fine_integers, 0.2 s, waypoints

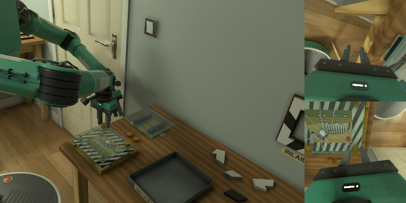R 513 54 862, 0 0 -100, -86 51 0, 32. L 540 273 774, 43 -28 -86, 72 -47 51, 30. Base. Camera 713 -883 1529, 0 87 -49, 99 6 10
51330,5386,86212,-15599,27206,16,3189,53993,27327,77377,23329,12644,3463,2988,0,0,0

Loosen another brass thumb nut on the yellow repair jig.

51295,5327,86223,-8294,30256,-17,3583,53992,27310,77382,23332,12644,3464,2988,7,-1,-3
